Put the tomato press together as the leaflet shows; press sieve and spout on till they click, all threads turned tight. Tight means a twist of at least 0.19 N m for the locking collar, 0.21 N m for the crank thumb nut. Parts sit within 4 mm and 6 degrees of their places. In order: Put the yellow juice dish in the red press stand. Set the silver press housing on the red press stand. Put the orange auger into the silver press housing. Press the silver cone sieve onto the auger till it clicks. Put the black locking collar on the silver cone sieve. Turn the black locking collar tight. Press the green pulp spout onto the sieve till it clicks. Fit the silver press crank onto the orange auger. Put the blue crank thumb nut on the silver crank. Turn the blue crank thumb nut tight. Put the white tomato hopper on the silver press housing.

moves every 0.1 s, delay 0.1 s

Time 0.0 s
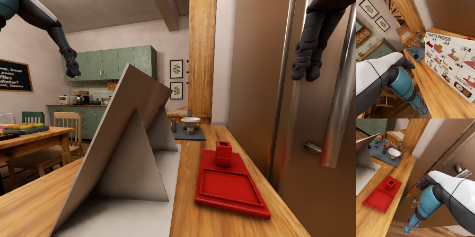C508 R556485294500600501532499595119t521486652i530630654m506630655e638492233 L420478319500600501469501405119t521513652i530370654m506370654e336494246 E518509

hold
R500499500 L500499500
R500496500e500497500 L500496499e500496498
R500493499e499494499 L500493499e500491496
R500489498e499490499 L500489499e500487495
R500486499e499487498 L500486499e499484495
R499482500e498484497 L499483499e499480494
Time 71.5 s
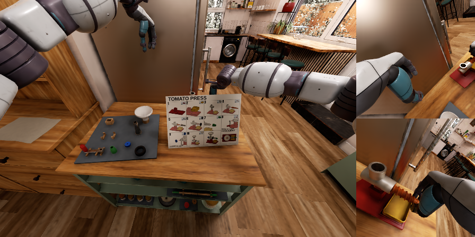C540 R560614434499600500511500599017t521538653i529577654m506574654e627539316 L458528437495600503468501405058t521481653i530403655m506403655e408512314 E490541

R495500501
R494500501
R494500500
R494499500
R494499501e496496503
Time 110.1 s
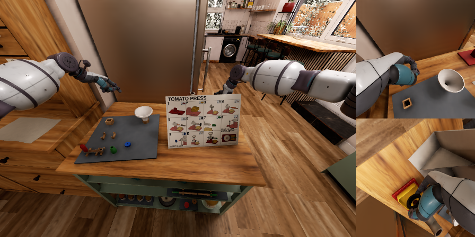C540 R562615431460561568489571430032t522522653i522593655m508556579e630537314 L396590411536592486499486401000t545405617i541364650m507450580e357553281 E490541

R475500504
R474500504
R476500503
R478500503
R482500503
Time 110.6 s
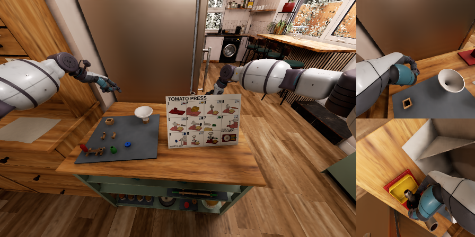C540 R548615433460561568489571430032t522522653i522593655m508556579e623537319 L396590411536592486499485401000t545405617i541364650m507450580e358553281 E490541

R489500501
hold
hold
hold
hold
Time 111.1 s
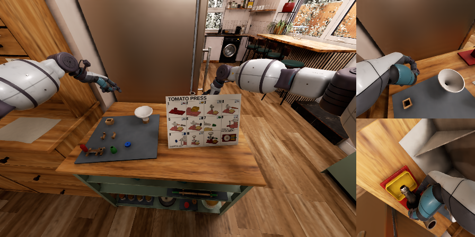C540 R545615434460561569489571431032t522522653i522593655m508556579e620537321 L396590411536592486499486401000t545405617i541364650m507450580e358553281 E490541

hold
hold
R498499501e498496501
R496499501
R494499501
R494500501
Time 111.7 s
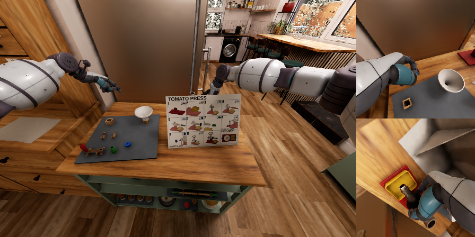C540 R544615434460561569489571431032t522522653i522593655m508556579e620536321 L396590411536592486499486401000t545405617i541364650m507450580e358553281 E490541

R494500501
R495500501
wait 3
R499500500
hold
hold
R498500501
R497500501
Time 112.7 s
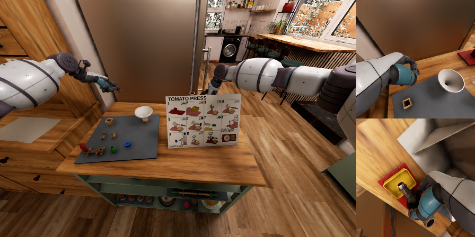C540 R541615434460561568489571430032t522522653i522593655m508556579e618536322 L396590411536592486499486401000t545405617i541364650m507450580e358553281 E490541

hold
R500500500
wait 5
Rt501511499i501489499
Rt500501500i500499500
Rt500499500i500501500
hold
Rt500499500
Ri500501500
Rt500496500i500504500
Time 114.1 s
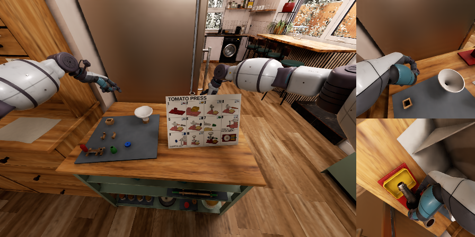C540 R541615434460561568489571431036t522519653i521595655m508556579e618536322 L396590411536592486499485401000t545405617i541364650m507450580e358553281 E490541

Rt500492500i500509500m500499506
Rt500494500i500507500m500500507
Rm500500507
Rm500500507
Rm500499506
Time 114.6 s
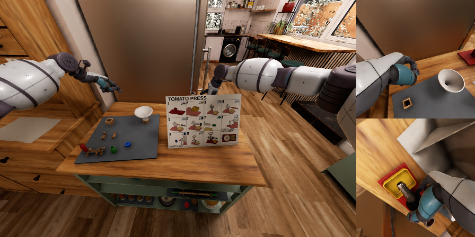C540 R541615434460561569489571431046t522513654i521603655m508555587e618536322 L396590411536592486499485401000t545405617i541364650m507450580e358553281 E490541

R501498502m500499505
R503495507t499501500
R503492507
R501491501
R499489496i500498500
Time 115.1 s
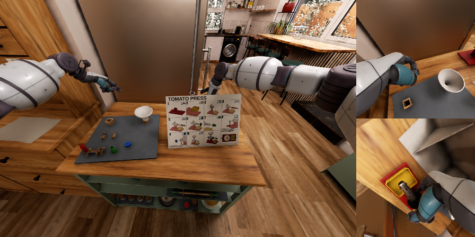C540 R542613436460561568489571430046t521513653i521604655m508554593e617536323 L396590411536592486499485401000t545405617i541364650m507450580e358553281 E490541

R499488494
R499488496
R500488499i500496500
R499495496
R497509488
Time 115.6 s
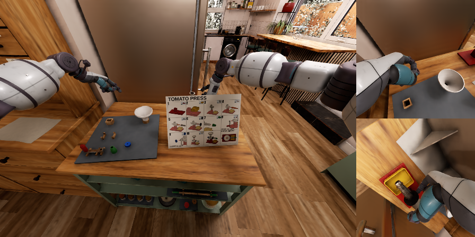C540 R542607434460561569489571431046t521513653i521604655m508554593e619533322 L396590411536592486499486401000t545405617i541364650m507450580e358553281 E490541

R496520481
R497524479i500501500
R498519485500500500500
R499509498
R500504508t501504500
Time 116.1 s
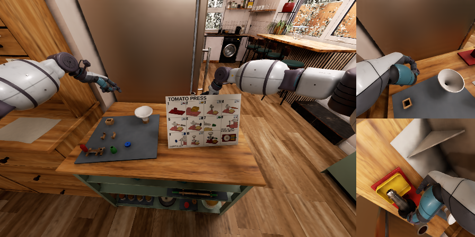C540 R540615426460560569489572431049t521509653i521602655m508554593e623536319 L396590411536592486499486401000t545405617i541364650m507450580e357553281 E490541

R501505512
R501507513t502506500e490502507
R501509512t502507500e489501508
R501504513t502508500
R503492517t502509500
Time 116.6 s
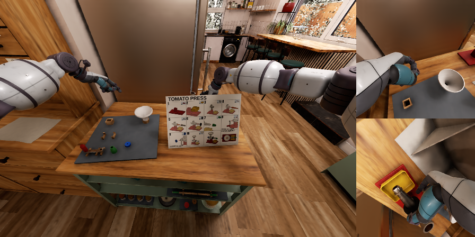C540 R541617432460560569489572431049t521509653i521602655m508554593e620536321 L396590411536592486499485401000t545405617i541364650m507450580e358553281 E490541

R503483515t502508500
R501483505t500501500
R500487496t499497500
R500487495t499496500
R500488496
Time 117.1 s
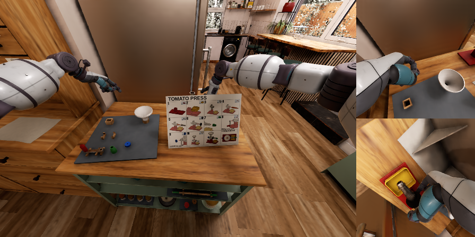C540 R542610435460561569489571431044t522515653i521605655m508554593e618534322 L396590411536592486499485401000t545405617i541364650m507450580e358553281 E490541

R500489499i501497500
R499495496i501496499
R497508488
R496520481i500497500
R496524479i499501500
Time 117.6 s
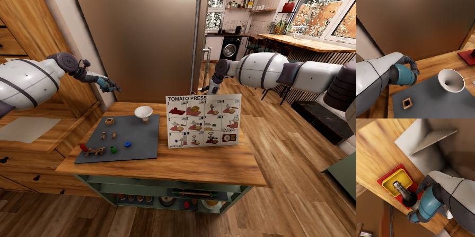C540 R541609431460561569489571431044t521513653i522601654m508554593e620533321 L396590411536592486499485401000t545405617i541364650m507450580e358553281 E490541

R497519485
R499509498
R501504505
R500503505t501504500
R500502503t501505500
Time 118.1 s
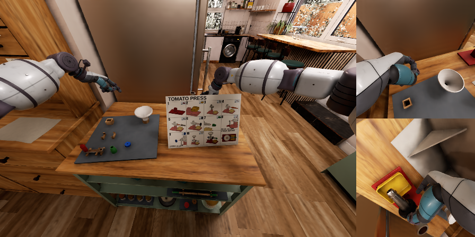C540 R540615428460560569489572431048t520510653i521602654m508554593e623536319 L396590411536592486499486401000t545405617i541364650m507450580e358553281 E490541

hold
Rt502506501
R499503503t502507501
R500505508
R501507511t502507500
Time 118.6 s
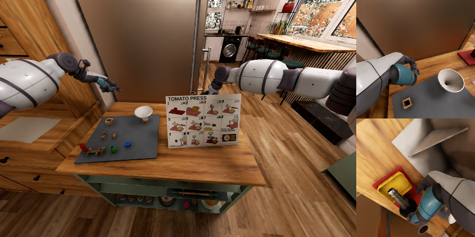C540 R540615429460560569489572431047t520511653i521602654m508554593e623536319 L396590411536592486499486401000t545405617i541364650m507450580e358553281 E490541

R501510512t503508500e490502506
R502506513
R503493517t503510500
R503485514t503508500i500500501
R501483505t500501500
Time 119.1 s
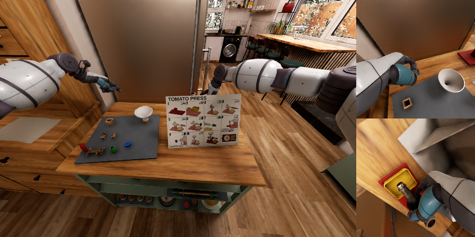C540 R542615436460561569489571431040t523518653i521602654m508554593e618537322 L396591411536592486499485401000t545405617i541364650m507450580e358553281 E490541

R500488496t499496500
R500488495t498495500
R500487496t499496500
R500488499
R498495496i501496499
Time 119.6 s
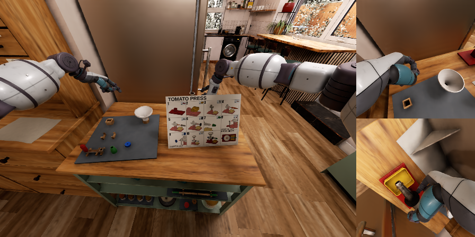C540 R542608435460561569489571431045t522514653i521605655m508554593e619534322 L396590411536592486499486401000t545405617i541364650m507450580e358553281 E490541

R497509488
R496520481
R497524479i500501500
R498519485e506504497
R499510498i500502501e499500501
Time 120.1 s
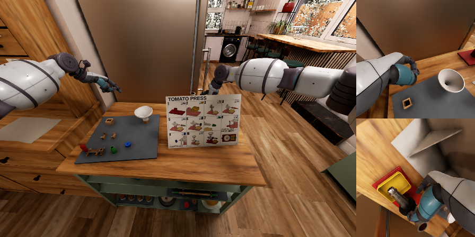C540 R540615427460561569489571431045t521512653i522601654m508554593e623535319 L396590411536592486499486401000t545405617i541364650m507450580e358553281 E490541

R500504508
R501504512t501505500
R501508513t501505500
R501510512
R502505513t502507500
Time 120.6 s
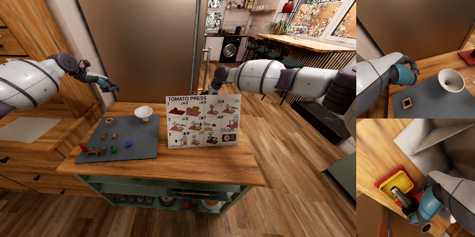C540 R541616431460560569489572431049t520509653i522603655m508554593e621536321 L396590411536592486499486401000t545405617i541364650m507450580e358553281 E490541

R503492517t502509500
R503483515
R501483505t501501500
R500488496t500497500
R500488495t499497500
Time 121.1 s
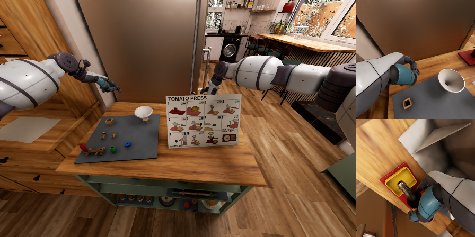C540 R542612436460561568489571430043t522516653i522605655m508554593e617535323 L396590411536592486499485401000t545405617i541364650m507450580e358553281 E490541

R500487496i499497499
R500488499
R499491500i500496499
R499495501
Ri501497500
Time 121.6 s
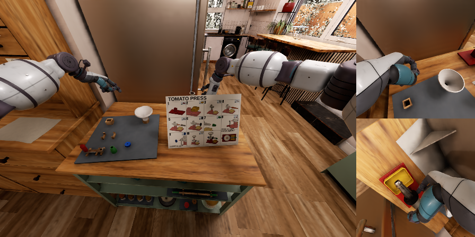C540 R542606435460561569489571431045t521514653i521603654m508554593e619533322 L396590411536592486499486401000t545405617i541364650m507450580e358553281 E490541

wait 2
Ri500497501
hold
Ri501496501
hold
R499505497
R499513490500499499500
R498521484500497499500
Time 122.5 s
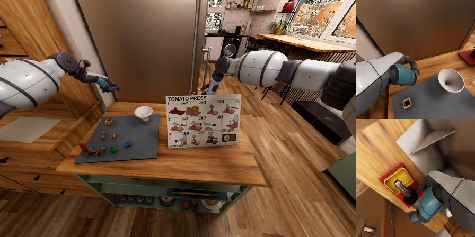C540 R541606434460561568489571430044t521514653i522601655m508554593e619533322 L396590411536592486499486401000t545405617i541364650m507450580e358553281 E490541

R498523481499497499500i500501499
R500519486499498500500i499503499e505504497
R500509499
R500504508
R500505512
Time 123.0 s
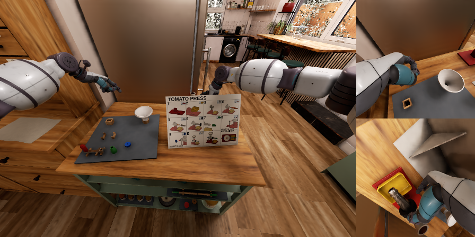C540 R541615428458561567492571430047t520511653i521602654m508554593e622535320 L396590411536592486499486401000t545405617i541364650m507450580e358553281 E490541

R501507513t502503501
R501509512t502504501
R501503513t502505501
R502491517t502506500
R502482515
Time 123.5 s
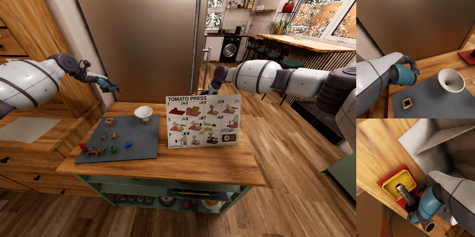C540 R541617434458562566493571430047t521511654i521603654m508554593e617537323 L396591411536592486499485401000t545405617i541364650m507450580e358553281 E490541

R501483505t500500499
R500487497t499498500
R500488494i501496501
R500487496i501494501
R500487499
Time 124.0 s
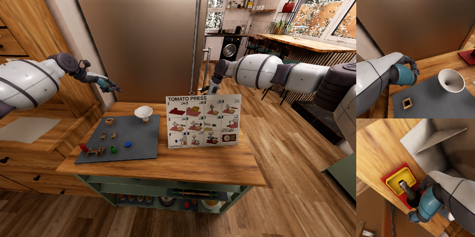C540 R542610436458562566492571429047t521514653i521607654m508554593e617535323 L396590411536592486499485401000t545405617i541364650m507450580e358553281 E490541

R499493497i501492500
R498508489i501491500
R498520482i501492500e512502492
R498525478i500498500
R498518484i499503500
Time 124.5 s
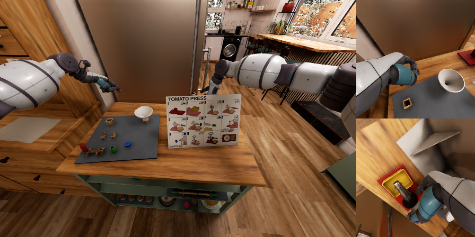C540 R541611431458562566492571430043t521513653i522599655m508554593e620534321 L396591411536592486499485401000t545405617i541364650m507450580e358553281 E490541

R499509498
R500504508i500503500
R501505512
R501507512t501504500
R501509512t502505500
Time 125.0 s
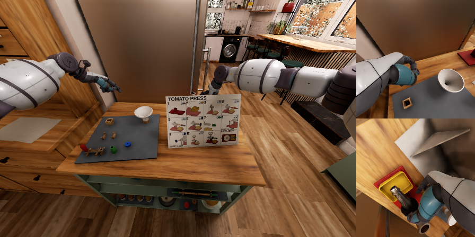C540 R541616430458561567492571430048t520510653i521602655m508554593e620536321 L396590411536592486499486401000t545405617i541364650m507450580e358553281 E490541

R501503513
R502491517t502506500
R502483515
R500484504t500499500
R499487496
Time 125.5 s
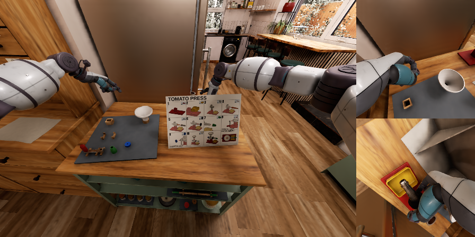C540 R542614437458562566493570429043t522515653i521604655m508554593e615536324 L396590411536592486499485401000t545405617i541364650m507450580e358553281 E490541

R500487495
R500487497i500495500
R500487499i500493500
R499493497
R498507489i501492500
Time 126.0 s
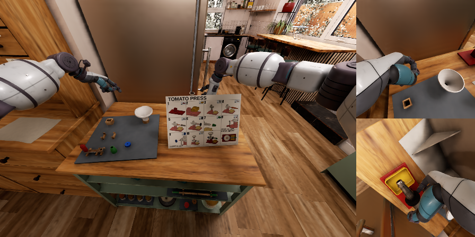C540 R541607436458562566493570429047t522514653i521607655m508554593e617534323 L396590411536592486499486401000t545405617i541364650m507450580e358553281 E490541

R498520482i501493500e511502493
R498525478i500498500
R498519484i500502500
R500510497i500503500
R500504508i500503500
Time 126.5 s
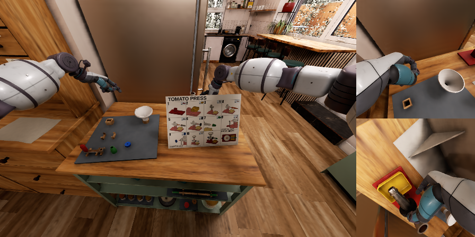C540 R540615428458561567492571430046t521511653i521600655m508554593e622535320 L396590411536592486499486401000t545405617i541364650m507450580e358553281 E490541

R500505513
R500507513t501504500
R501508512t501505500
R501503513t501506500
R502491516t501507500
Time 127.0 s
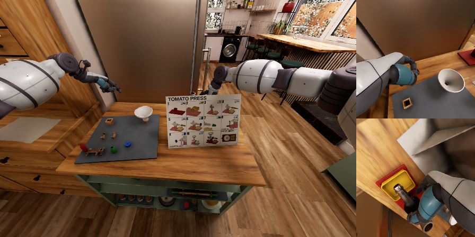C540 R541617433458561567492571430048t521510653i521603655m508554593e618537322 L396590411536592486499485401000t545405617i541364650m507450580e358553281 E490541

R502485516
R501489509t500499500
hold
Ri500497500
Ri500496500
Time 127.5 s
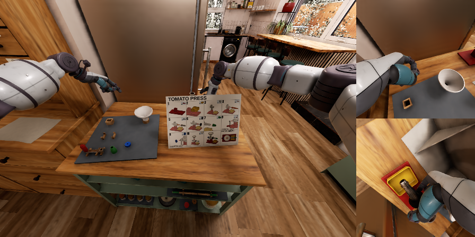C540 R542613438458562566493570429045t522515653i521606654m508554593e614537325 L396590411536592486499485401000t545405617i541364650m507450580e358553281 E490541

R500497499i500495500
R500494496i500494500
R499490494t500499500
R499487495i501493500
R499486497500499500500i501492500
